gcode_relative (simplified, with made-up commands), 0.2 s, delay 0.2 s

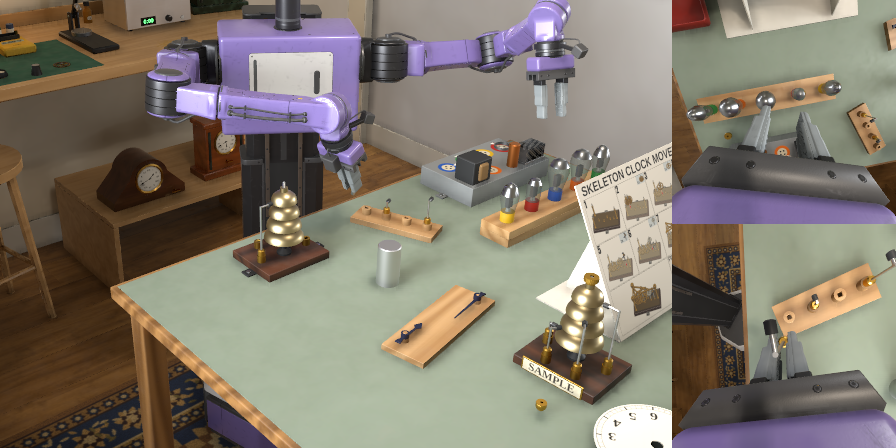R 374 112 102, -26 31 -91, 76 65 0, 13. L 375 557 259, 29 6 -96, 20 -98 0, 38. Base. Camera 2053 -203 917, -87 15 -47, 15 99 3

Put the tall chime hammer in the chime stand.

T1 G91 G1 X10.7 Y-32.1 Z11.4 A-0.1 B0.1 C-8.3 S0.0
